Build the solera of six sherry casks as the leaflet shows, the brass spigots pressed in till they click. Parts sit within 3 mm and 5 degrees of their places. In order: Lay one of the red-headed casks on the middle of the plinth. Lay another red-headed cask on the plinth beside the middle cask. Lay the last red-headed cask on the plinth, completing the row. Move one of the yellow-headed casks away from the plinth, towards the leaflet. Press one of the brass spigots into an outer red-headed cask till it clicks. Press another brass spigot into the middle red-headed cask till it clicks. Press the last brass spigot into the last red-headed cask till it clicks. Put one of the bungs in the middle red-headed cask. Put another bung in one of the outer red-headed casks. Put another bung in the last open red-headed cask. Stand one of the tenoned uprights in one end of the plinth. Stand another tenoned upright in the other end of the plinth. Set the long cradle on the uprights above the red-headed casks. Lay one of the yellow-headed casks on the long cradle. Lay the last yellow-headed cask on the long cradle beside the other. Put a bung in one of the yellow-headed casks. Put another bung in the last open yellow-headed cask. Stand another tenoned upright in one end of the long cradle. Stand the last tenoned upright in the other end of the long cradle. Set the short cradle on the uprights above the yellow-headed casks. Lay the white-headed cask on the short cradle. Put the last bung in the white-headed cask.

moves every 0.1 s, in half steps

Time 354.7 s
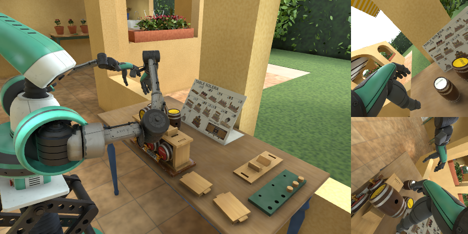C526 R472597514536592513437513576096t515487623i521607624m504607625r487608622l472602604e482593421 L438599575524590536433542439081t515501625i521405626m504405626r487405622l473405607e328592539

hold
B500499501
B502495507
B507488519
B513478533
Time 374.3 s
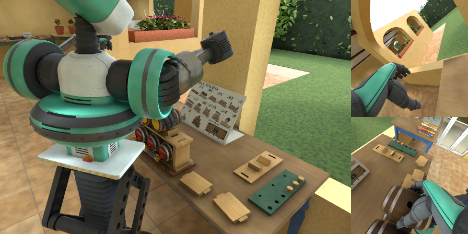C526 R491620492506590543562530428086t516493625i521594625m504595625r488595622l472592608e536532457 L402563580500590543479542412081t515501625i521405626m504405626r487405622l473405607e340570487

R499512498t498548499
R500508500
R500504500
hold
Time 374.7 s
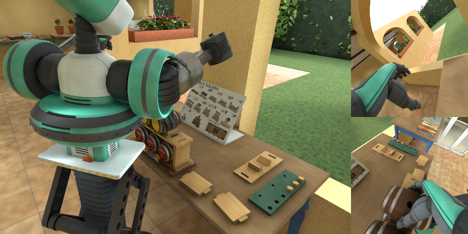C526 R491621492506590543562531428086t516493625i521594625m504595625r488595622l472592608e536534457 L402563580500590544479542412081t515501625i521405626m504405626r487405622l473405607e340570487

hold
R500502500
Rt497547500i500473500r501493501
hold
Rt497536502i500480501m500490500r501495500
Rt499512502i500493500m500497500r500498500
R498502501t501500500i500501500m500501500r500501500l500501500
Rt500499500i500502500m500502500r500502500l500502499
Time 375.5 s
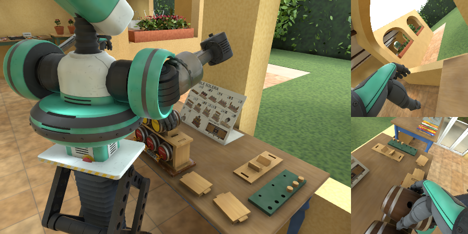C526 R491621492506590543562530428089t516491624i521595625m504596626r488595622l472592608e536534457 L402563580500590543479542412081t515501625i521405626m504405626r487405622l473405607e340570487

Ri499502500m500502500r500503500l500503499
Rt499500500i499501500m500502500
hold
R501498502
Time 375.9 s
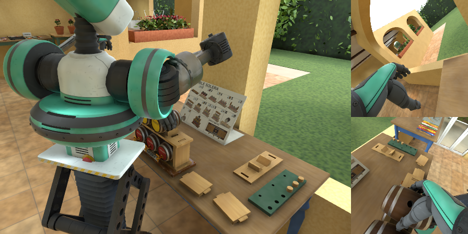C526 R491621493506590543562530428093t516490624i521598625m504598626r488598622l472595607e536534457 L402563580500590543479542412081t515501625i521405626m504405626r487405622l473405607e340570487

R500496503
hold
Rt500499500i500501500m500501500r500502500l500501499
Ri500502500m500502500l500502499
R500498500t500501500
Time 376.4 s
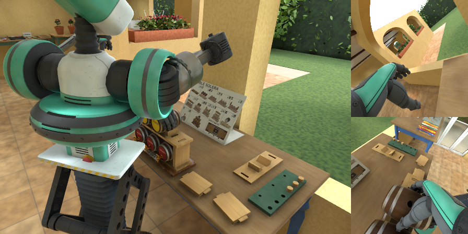C526 R491621493506590543562530428095t516489624i521600625m504600626r488600622l472595607e536534457 L402563580500590543479542412081t515501625i521405626m504405626r487405622l473405607e340570487

Rm500501500l499502499
Rl499502499
Ri500499500l499503499
Rl499503499
R500496500l499503499
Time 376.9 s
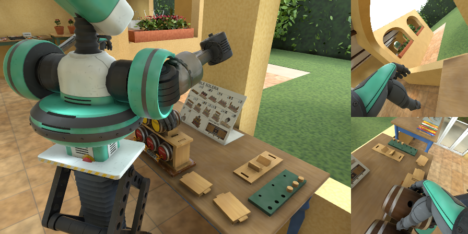C526 R491621493506590543562531428094t516491624i521599625m504601626r488600622l472597606e536534457 L402563580500590543479542412081t515501625i521405626m504405626r487405622l473405607e340570487

R499494498i500504500m500503500r500504500l500503498
R499486496
R500478494l500504498
R499468493t499500500l500506497
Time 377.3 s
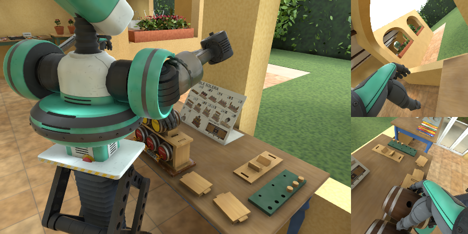C526 R491618492506590543562531428096t516491624i521603625m504603626r488604622l472597606e536532457 L402563580500590543479542412081t515501625i521405626m504405626r487405622l473405607e340570487

R499462490
R498460488
R499462490
R499470493
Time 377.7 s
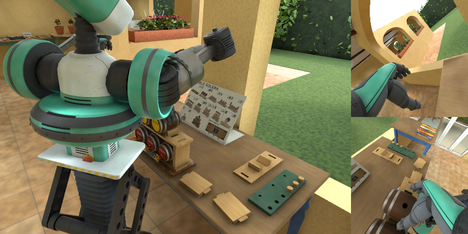C526 R491610490506590543562531428096t515491624i521603625m504603626r488604622l472603603e538529454 L402563580500590543479542412081t515501625i521405626m504405626r487405622l473405607e340570487

R499480496
R500490497
hold
R500498500
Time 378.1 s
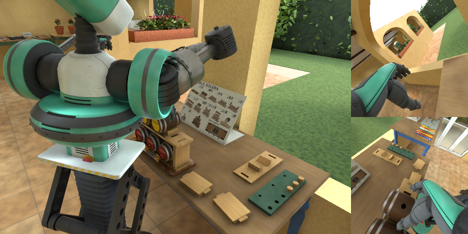C526 R491608490506590543562530428096t515491624i521603625m504603626r488604622l472603603e538528453 L402563580500590543479542412081t515501625i521405626m504405626r487405622l473405607e340570487

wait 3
Rt500499500
Ri501501500r500492501l500498501
Rt500498500i502502500m501502500r500463495l501480506
Rt500498500i503502500m502503500r501443473l505449497
Ri502502499r502448449l507439470
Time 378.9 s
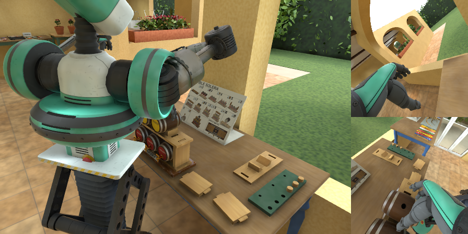C526 R491608490506590543562530428096t515489623i523605625m505605626r488567616l474580609e538528453 L402563580500590543479542412081t515501625i521405626m504405626r487405622l473405607e340570487

Rr502472454l505459452
Rt500499500l501486463
Rl500500482
Rr500500498
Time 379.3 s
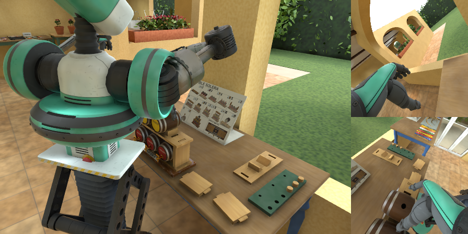C526 R491608490506590543562530428096t515488623i523602626m506606626r490539570l478539563e538528453 L402563580500590543479542412081t515501625i521405626m504405626r487405622l473405607e340570487

Rr500501496l501500497
R500490500
R500474500r500500498
R500452500501498502500r500500499
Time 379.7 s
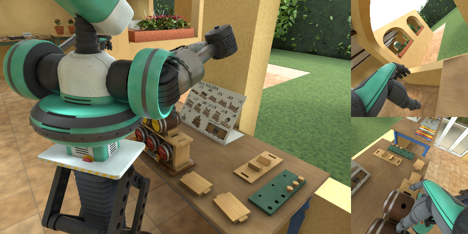C526 R491605490506590543562530428096t515488623i523602626m506606626r490540567l479539560e539527452 L402563580500590543479542412081t515501625i521405626m504405626r487405622l473405607e340570487

R500432500e503466479
R498430501500498500500t500505502i501497500m500495500
R498442501t500511502i501491500m500489500
R500464503t500511501m500489500
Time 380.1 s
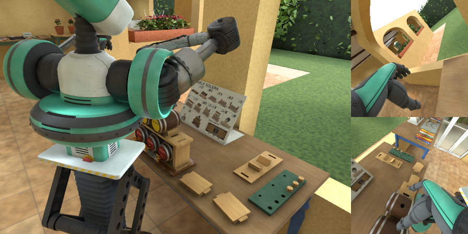C526 R490592490505590544563531429091t515493624i524597627m506601626r490540567l479539560e539521448 L402563580500590544479542412081t515501625i521405626m504405626r487405622l473405607e340570487

R501482502t500512500m500489500
Rt500509500i500494499m500488500
Rt500510500i500490500m500488500
Rt500511500i500489500m500488500
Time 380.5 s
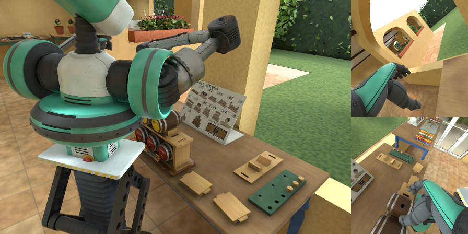C526 R491590490505590544563531429066t515506625i524587626m506586626r490540567l479539560e540520448 L402563580500590543479542412081t515501625i521405626m504405626r487405622l473405607e340570487

Rt500510500i500489500m500488500
Rt500509500i500490500m500495500
R498500501503500500500t500507500i500495500m500494500
R495500504504502502500t500502500i500496500
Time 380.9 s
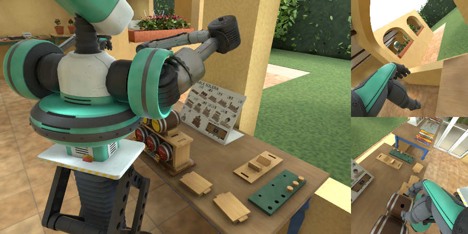C526 R490590490505590544563531429043t515517625i524575626m506576626r490540567l479539560e540520448 L402563580500590543479542412081t515501625i521405626m504405626r487405622l473405607e340570487

R490500506505504503500t500503500
R485500510508508506500t500504499i500496499m500498499r500500499l500500499e504518507
R480500514512512511500t500502500i500499500m501500500e506526508
R479500518516516513500e509532508
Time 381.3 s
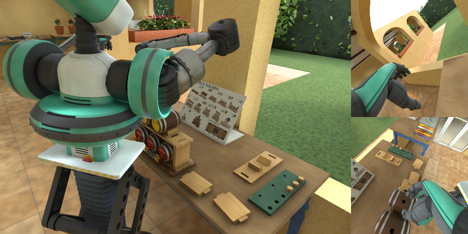C526 R487590492504587549558538428036t515521624i524572625m506573625r490540566l479539559e540523449 L402563580500590543479542412081t515501625i521405626m504405626r487405622l473405607e340570487

R474498522519520516500m500501500e509540511
R471496525520526520500e511542509
R471496527521532524500e511550509
R471494530522538526500e511556509
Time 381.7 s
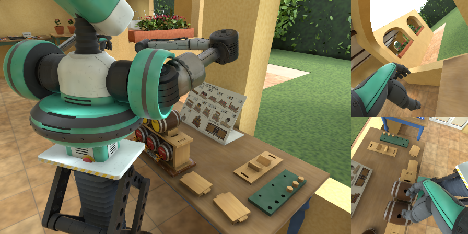C526 R481589498502580560538555425038t515520625i524573626m506574625r490540566l479539559e542532452 L402563580500590543479542412081t515501625i521405626m504405626r487405622l473405607e340570488

R473492533523544530500e509560508
R477492535521550534500e513568502
R484490537521556537500e510570499
R494488539518564540500e509574495
